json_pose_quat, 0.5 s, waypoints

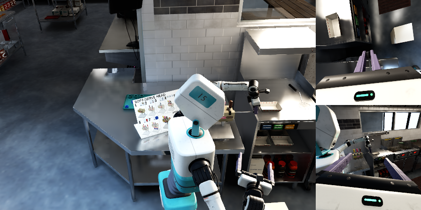R 274 -287 443, 43 90 -7, 87 -43 -23, 128. L 615 362 222, 29 16 -94, -15 -97 -21, 17. Base. Camera -273 -1125 1397, 10 82 -56, 99 -15 -4
{"right": {"position": [0.274, -0.287, 0.443], "rotation": [0.427, -0.659, -0.317, -0.532], "gripper": 0.128}, "left": {"position": [0.615, 0.362, 0.222], "rotation": [0.096, -0.981, 0.088, -0.142], "gripper": 0.017}, "base": [0.000, 0.000, 0.000]}

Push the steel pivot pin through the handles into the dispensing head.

{"left": {"position": [0.536, 0.374, 0.222], "rotation": [0.095, -0.982, 0.089, -0.139], "gripper": 0.000}}
